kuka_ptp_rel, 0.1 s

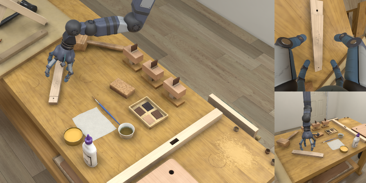R joints 25 13 87 0 -78 58, 428 -195 84, 33 -15 -93, 9 -98 19, 104, tips 0 -60 147, 60 0 146, 0 60 146, -60 0 146. Torso joints 591. Base. Camera 1019 1047 1322, -46 -53 -71, -77 63 3

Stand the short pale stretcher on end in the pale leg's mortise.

PTP_REL {A1 -0.22, A2 2.58, A3 -5.24, A4 0.98, A5 0.08, A6 -0.56}
GRIP(86.7)
SET_thumb({thumb_x 0.0, thumb_y 3.1, thumb_z 0.0})
SET_index({index_x -3.4, index_y 0.0, index_z 0.0})
SET_middle({middle_x 0.0, middle_y -3.4, middle_z 0.0})
SET_ring({ring_x 3.4, ring_y 0.0, ring_z 0.0})
